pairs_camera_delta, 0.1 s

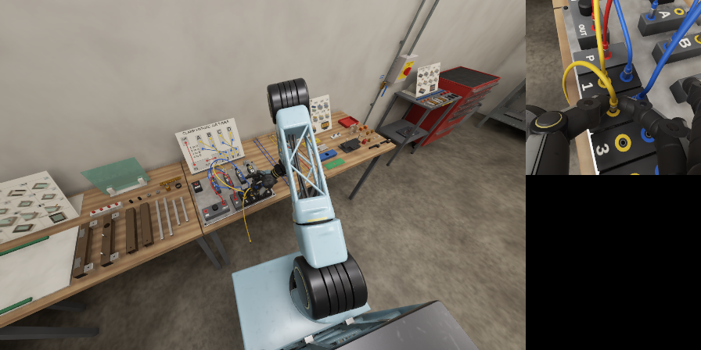R -62 94 1094, -71 55 45, -15 -74 66, 6, tips 0 -16 175, 30 95 176, 0 14 177, -30 94 177. Base. Head -17 49. Camera 1836, 0 -66 -75

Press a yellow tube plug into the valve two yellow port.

position x=+0 y=+6 z=+7 rotation rx=+0.1 ry=+0.1 rz=+0.1 grip=-6 thumb thumb_x=+0 thumb_y=+21 thumb_z=-10 middle middle_x=+0 middle_y=-35 middle_z=-20 | base forward=+0 left=+0 turn_left=+0.0 | head pan=+0.2 tilt=+0.0
